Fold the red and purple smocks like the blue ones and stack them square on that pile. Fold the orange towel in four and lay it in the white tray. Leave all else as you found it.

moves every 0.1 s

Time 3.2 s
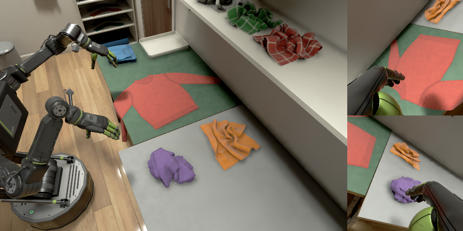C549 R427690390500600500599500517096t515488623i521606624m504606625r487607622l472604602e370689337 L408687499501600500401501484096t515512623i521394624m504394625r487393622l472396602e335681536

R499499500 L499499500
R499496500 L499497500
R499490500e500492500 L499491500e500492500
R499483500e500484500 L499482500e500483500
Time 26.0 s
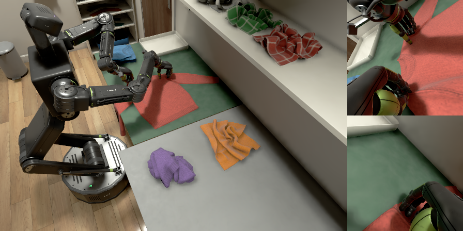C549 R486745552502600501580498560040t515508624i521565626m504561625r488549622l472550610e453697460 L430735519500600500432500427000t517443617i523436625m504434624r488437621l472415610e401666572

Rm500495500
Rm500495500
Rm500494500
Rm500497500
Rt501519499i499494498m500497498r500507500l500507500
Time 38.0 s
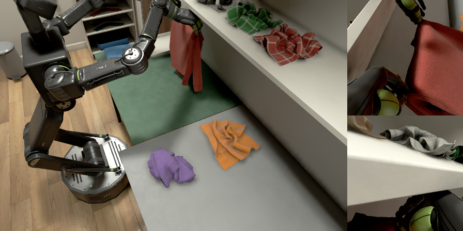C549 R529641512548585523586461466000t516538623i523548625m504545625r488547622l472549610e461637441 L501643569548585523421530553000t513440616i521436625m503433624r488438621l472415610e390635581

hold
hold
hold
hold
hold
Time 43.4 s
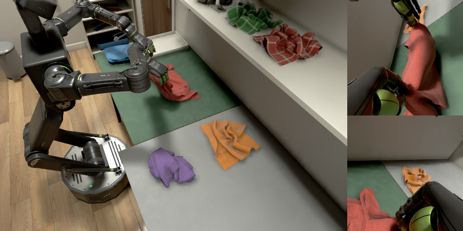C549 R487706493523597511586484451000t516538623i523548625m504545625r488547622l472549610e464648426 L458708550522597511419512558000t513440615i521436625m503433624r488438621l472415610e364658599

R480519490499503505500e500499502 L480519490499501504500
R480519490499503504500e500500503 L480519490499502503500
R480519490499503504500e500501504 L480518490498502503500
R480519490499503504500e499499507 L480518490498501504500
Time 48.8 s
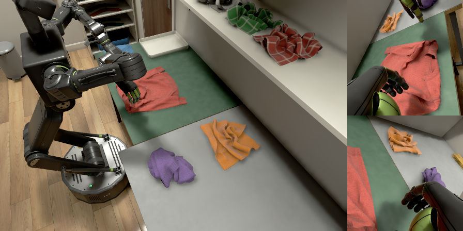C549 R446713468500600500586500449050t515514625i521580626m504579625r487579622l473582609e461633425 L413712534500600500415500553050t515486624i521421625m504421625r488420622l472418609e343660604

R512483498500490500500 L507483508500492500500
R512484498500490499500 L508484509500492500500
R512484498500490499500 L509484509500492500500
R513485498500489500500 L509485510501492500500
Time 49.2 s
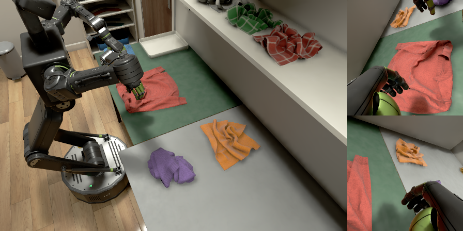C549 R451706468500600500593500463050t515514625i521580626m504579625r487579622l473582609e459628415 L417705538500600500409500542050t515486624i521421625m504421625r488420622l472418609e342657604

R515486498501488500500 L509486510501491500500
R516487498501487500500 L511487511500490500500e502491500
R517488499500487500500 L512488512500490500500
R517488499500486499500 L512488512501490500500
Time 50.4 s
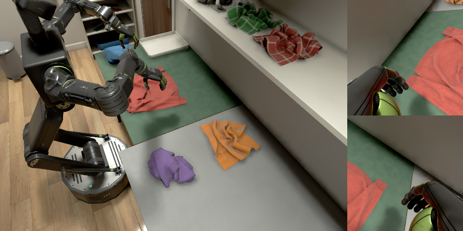C549 R477694467500600500595500531050t515514625i521580626m504579625r487579622l473582609e449635383 L435694557500600500400500492050t515486624i521421625m504421625r488420622l472418609e350652603

R513498499500489499500 L509499510501492500500
R509499499501492500500 L506499507501494500500
R504499499501496500500 L502499504
hold
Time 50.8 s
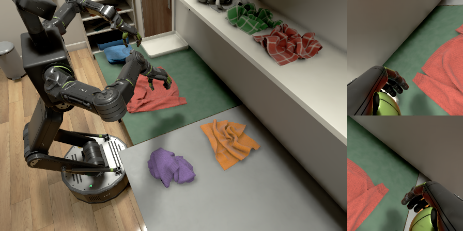C549 R482694467500600500591500542050t515514625i521580626m504579625r487579622l473582609e447637380 L438694560499600500402499482050t515486624i521421625m504421625r488420622l472418609e353651602

hold
hold
R499499500
hold
R498500501
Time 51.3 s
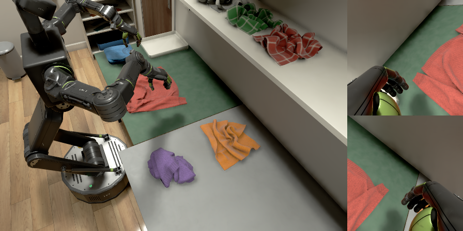C549 R482694467500600501591500542050t515514625i521580626m504579625r487579622l473582609e447637380 L438694560499600501402500483050t515486624i521421625m504421625r488420622l472418609e353651602

hold
hold
hold
R504503503 L504503501
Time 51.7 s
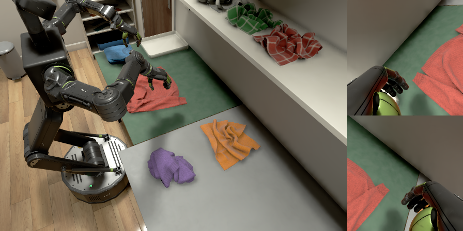C549 R481694468500600501591500542050t515514625i521580626m504579625r487579622l473582609e448637380 L438694560500600501402500483050t515486624i521421625m504421625r488420622l472418609e353651602

R509508507500501500500 L511508503500499499500
R514513511500502500500 L517514505
R517517514500503499500 L521518506500498499500
R518520515500503499500 L522520506e517506496
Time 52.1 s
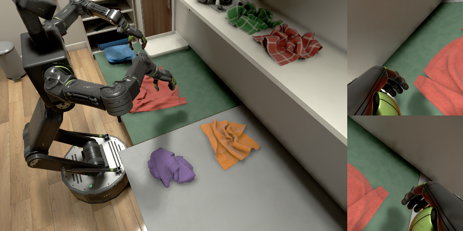C549 R488701473500600500592500539050t515514625i521580626m504579625r487579622l473582609e452638387 L446701562500600500402500480050t515486624i521421625m504421625r488420622l472418609e358654601

R517520514500502499500 L520521506500498499500e517505495
R516520513501502499500 L519521505500497499500
R515521512501502499500 L518522505501496499500
R515521512500502499500e510506521 L519520505501496499500
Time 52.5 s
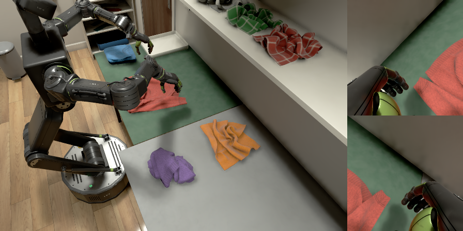C549 R496711479501600501593499536050t515514625i521580626m504579625r487579622l473582609e457641396 L456711565501600501403501476050t515486624i521421625m504421625r488420622l472418609e365657599

R514523512500502499500 L518522504500496500500
R514522512 L517523504500496499500
R513523511 L516524504501496499500
R512523510500501499500 L516523503501496499500
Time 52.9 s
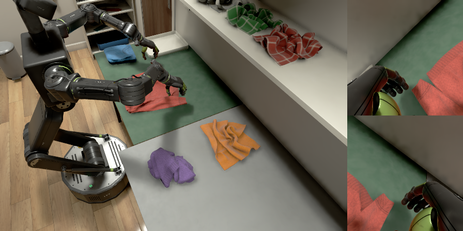C549 R503722484501600501594499535050t515514625i521580626m504579625r487579622l473582609e461645404 L464722567501600501405501470050t515486624i521421625m504421625r488420622l472418609e372663596

R512523510 L515523503500496499500
R512524510 L515524503500495499500
R512525510 L515525503500494499500
R511525509 L514525502501494500500e516513488
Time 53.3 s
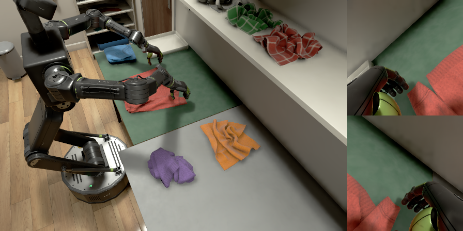C549 R509733489501600500594498534050t515514625i521580626m504579625r487579622l473582609e463652412 L471733568501600500407501462050t515486624i521421625m504421625r488420622l472418609e378669592

R509526508 L512525502501494500500e517512487
R505524505 L507524500500496499500e511512490
R501521501 L501522500500498499500
R499515499 L498516500
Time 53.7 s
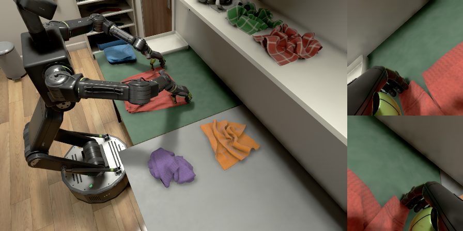C549 R511744491501600500594498534050t515514625i521580626m504579625r487579622l473582609e464658418 L474744569501600501409501458050t515486624i521421625m504421625r488420622l472418609e382674588

R498511500 L498511499
R499505500 L499505500
Lt500499500
Ri500499499
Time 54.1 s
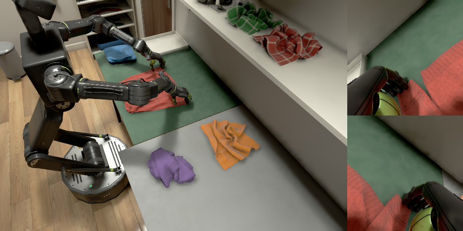C549 R511745491502600501594498534050t514514624i521580626m504579625r487579622l473582609e464660418 L474745569502600501409502458050t515486624i521421625m504421625r488420622l472418609e383676588

Li500499500
Rt501506500i500495500m500495500r500495500l500495500 Lt500495500i500505500m500504500r500505500l500506500
Rt501505500
Ri500495500m500495500r500494500l500495500 Lm500504500r500505500l500506500
Rt501505500i500495500m500495500r500494500l500495500 Lt500499500i500505500m500504500r500505500l500506500
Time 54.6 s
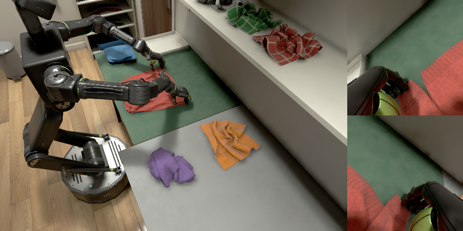C549 R511745491502600501594498534045t514515624i521576626m504575625r488575622l472577609e464660419 L474745569502600501409502458048t515486624i521424625m504424625r488425622l472424609e383676587

Ri500495500m500495500r500494500l500495500 Lm500504500r500505500l500506500
Ri500495500m500495500r500494500l500495500 Li500505500m500504500r500505500l501506500
Rt501501500i500494500m500495500r500494500l500495500 Li500505500m500504500r500505500l501506500
Ri500494500m500495500r500494500l500495500 Li500506500m500504500r500505500l500505500
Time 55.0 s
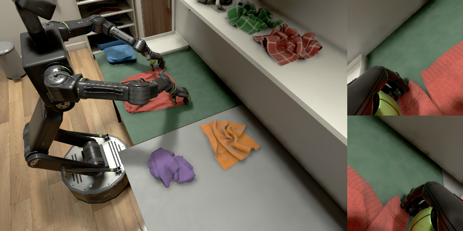C549 R511745491502600501594498534040t514514625i521570626m504569625r488567622l472570609e464660419 L474745569502600501409502458046t514488624i521426626m504428625r488431622l473432609e383676587

Ri500494500m500495500r500494500l500495500 Lm500505500r500505500l500504500
Ri500493500m500495500r500494500l500495500 Li500502499m500505500r500505500l500504500
Ri500492499m500495500r500494500l500495500 Lm500505500r500505500l500505500
Ri500496499m500495500r500494500l500495500 Lm500505500r500506500
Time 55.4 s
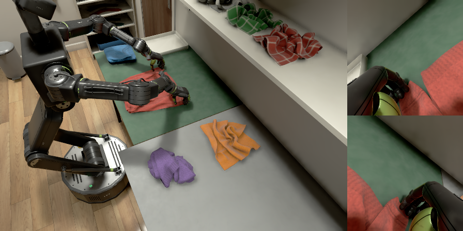C549 R511745491502600501594498534036t514513625i522566626m504563625r487559622l472564609e464660419 L474745569502600501409502458042t514487624i521427625m504433625r488438622l472438609e383676587

Rm500495500r500494499l500495500 Li501500500m500505500r500506500l500504500
Rm500495500r500494499l500495500 Li500499500m500505500r500506500l500505500
Rm500495500r500494500l500495500 Lm500506500r500506500
Rm500494500l500495500 Lt501495500m500501499r500498500l500499500
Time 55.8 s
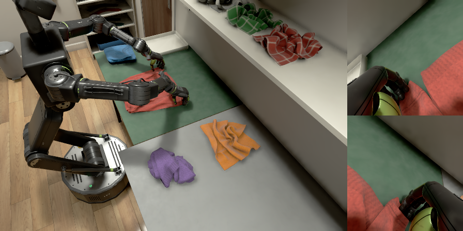C549 R511745491502600501594498534032t514514625i522564625m504558626r487552622l472557609e464660418 L474745569502600501409502458041t515487624i521427625m504436626r488445622l472443609e383676587

Rm500494500r500495500l501495500 Lt501485499i500505500m500504499r500492500l500491500
Rm500494500l501495500 Lt502475496i500510498m500506497l500492500
Rm500494499l500495500 Lt503470493i500514497m500508497
Rt501513499i499497499m500498498r500505500l500502500 Lt502475493i500513497m501508497r500502500l500502500
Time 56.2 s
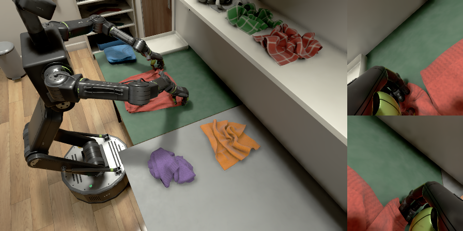C549 R511745491502600501594498534029t514514625i521564625m504552626r487547622l472551609e464660419 L474745569502600501409502458014t516467621i521435624m504441623r488437622l472436609e383676587

Rt502523497i499492498m500496498r500505500l500503500 Lt501486496i500510498m501507499r500504500l500504500
Rt503532493i499488496m501494497 Li500507499m500506500r500505500l501505500
Rt503531491i500488496m501493497r500499500l500499500 Lt500496499i500506499m500505500r500505500l501505500
Rt502521493i500490497m500493498r500497500l500496500 Lt500494499i500508499m500506500r500505500l500505500
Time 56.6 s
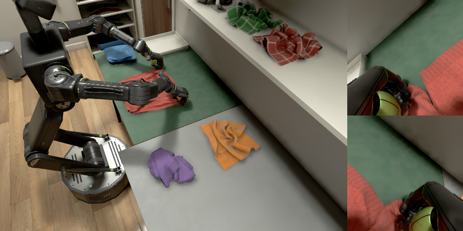C549 R511746491502600501594498534000t516537621i520553622m505547623r487551622l472554609e464660419 L474745569502600501409502458000t517456618i521442623m504448623r488443622l473441609e383676587

Rr500496500 Lt501493498m500505499r500505499l500504500
Rt501514495i499492498m500493498l500497500 Lt501492498i499509498m500506499r500504499l500504500
Rt501516495i499491498r500498500 Lt501490497i499510497m500506499r500504500l500504500
Rt501517494i499490497 Li499511497m500505499r500504500l500504500
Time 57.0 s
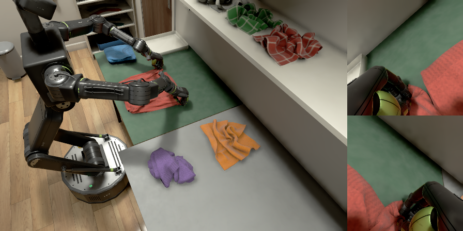C549 R511746491502600501594498534000t516537622i520552623m503545624r487547622l472550609e464660419 L474745569502600501409502458000t516455620i520443624m504453623r488448621l472446609e383676588

Rt501518494i500489497 Lt501489495i500512496m500505498r500504500l500504500
Rt502519493i500489496 Lt501488495i500513496m501505498r500503500l500503500
Ri499488495 Lm501505498r500502500
Rt501520492
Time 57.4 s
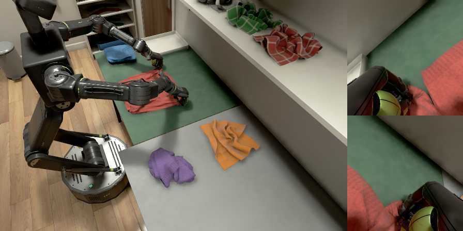C549 R511746491502600501594498534000t516537623i521551625m503545624r487547622l472549609e464660418 L474745569502600501410502457000t517453620i521447624m504455623r487452622l472450609e383676588

Lt501489495i499511496m500506498
Rt502520492
Lt501488495
Li498512495
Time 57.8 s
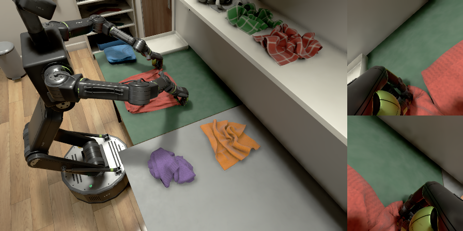C549 R511746491502600501594498534000t516537623i520552625m503545624r487547622l472549609e464660419 L474745569502600501410502457000t516452620i522446625m504458623r487453622l472451609e383676588

R499500497 L498502499
R500496495500501501500 L496498501500499501500t502488495
R502490491500502501500 L494492505500498501500
R503482488500503501500 L492484510500497501500
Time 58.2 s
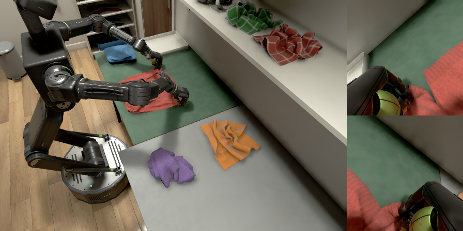C549 R512743489501600501595499532000t516537623i520552625m503545624r487547622l472549609e464659417 L473743571501600501410501456000t515452620i521445625m504458623r487453622l472451609e382675588

R502479486500504501500i500487495 L490478512500497501500
R502479484500504500500 L489478513499496501500i499514494
R503481482499504500500 L488481513499496501500
R503484482500504501500 L488484514500496501500e492489507
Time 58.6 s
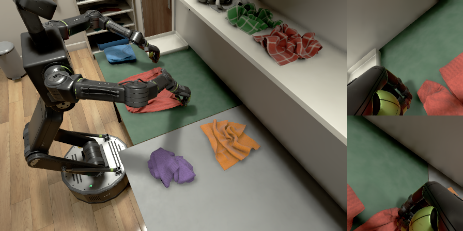C549 R513735481500600500596500526000t516537623i520551625m503545624r487547622l472549609e463654410 L468735576500600500413500451000t515452620i520445625m504458623r487453622l472451609e377671592

R502486481500505501500e497491488 L487486514500495500500m501499498r500496500l500497500
R502487479500506500500e496489487 L485487515500495500500
R501488477500506500500t502521491e496494486 L483488516500495500500i500513495m501499499r500497500
R501489476500506500500e495495484 L482489516500494500500t501498498i500508497m500498500
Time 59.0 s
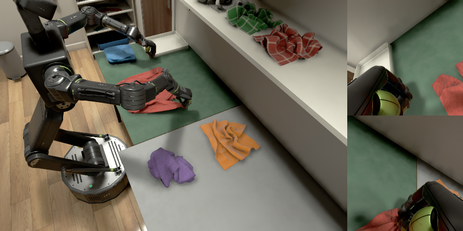C549 R514730472500600501598500518000t516537623i521551625m503545624r487547622l472549609e461650403 L462729584500600500417500444000t516451620i522445626m504455623r487449622l472448609e371667596

R500490476500505500500e494495483 L482490516500494500500t499507502i500504499m500497502
R500491475499505500500 L481490516500495500500t499511503i500501500m500496502
R499492475499505500500 L480491515500495500500
R498492476500505500500 L480492513500495500500
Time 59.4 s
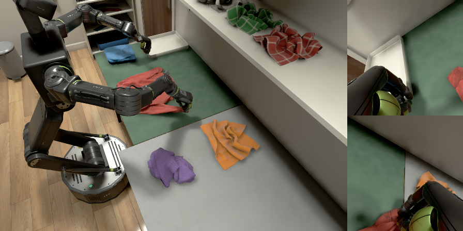C549 R514726461500600500599500510000t516537623i521551625m503545624r487547622l472549609e458648395 L453726590500600500422500437000t516459622i522446626m504451625r487449622l472448609e363665600

R497493476500504500500 L480493513500495501500t499503500i499502499
R496493477500503500500 L480493512500494501500t500490497i499507498m500502499
R495493477500503500500 L479493510500495500500t499502502i500503501m500499501
R493494476500503500500 L477494510500495500500i500501501
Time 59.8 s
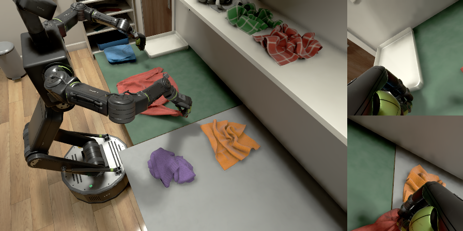C549 R513724451500600500600500505000t516537623i521551625m503545624r487547622l472549609e454648386 L445723596500600500428500431000t515460623i522448626m504450625r487449622l472448609e355664602

R492495476500503500500 L476495510500495500500t500502501
R491495476500503500500 L476495509500495500500t500497501
R491495477e487507481 L477495507500495500500i500501500
R491496479500502500500e487508482 L478496506500496500500t500496501
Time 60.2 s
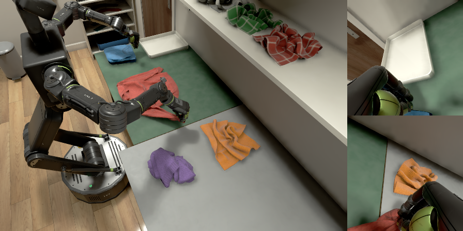C549 R509722441500600501600500501000t516537623i521551625m503545624r487547622l472549609e448650377 L434721600500600500433500426000t514460625i521448626m504450626r487449622l472448609e345663603

R493498487e491505488 L486497504t501493498i499505498m500501499
L494499501500499501500t501491496i499506497m500502498
R500499500 L499500500
Lt502491497i500506498m500502499
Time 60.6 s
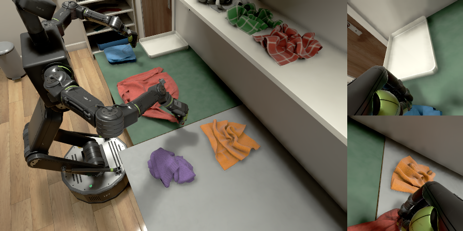C549 R508722438500600501600500500000t516537623i521551625m503545624r487547622l472549609e445651374 L432721600499600500434500425000t514458624i521449625m504450625r487449622l472448609e342662604

Lt501497499i500503499m500501500
hold
hold
L499499500
Lt501497499
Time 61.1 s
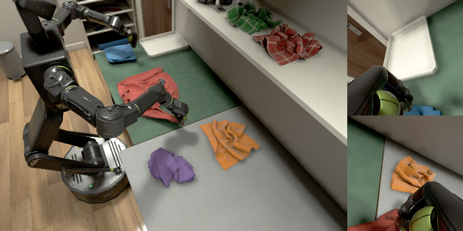C549 R508722438500600501600500500000t516537623i521551625m503545624r487547622l472549609e445651374 L432721600499600500434500425000t514458624i521449625m504450625r487449622l472448609e342662604

L500499499t501498499i500502500m500500499r500499500l500499500
L504499496500502500500t500509501i500490502m499489502r499488502l498490502
L509499492500504500500t500527502i501473502m499474502r499473502l498477503
L515500488500505499500t500537501i500465500m500466501r500464500l499468500
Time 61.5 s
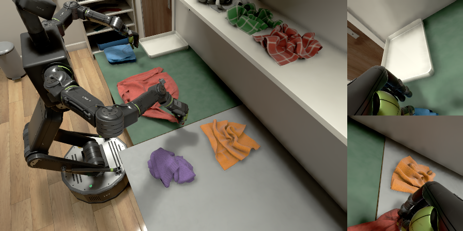C549 R508722438500600501600500500000t516537623i521551625m503545624r487547622l472549609e445651374 L435721598499600500431500427027t514475626i522432629m503432627r486430624l469431612e344662603

L518501485500506499500t501530499i499469498l502475498
L519502484501506499500i499483497m501483498r501486498l502485497
L518502484501506499500r501494499l502491497
L518502484500506499500m500495499
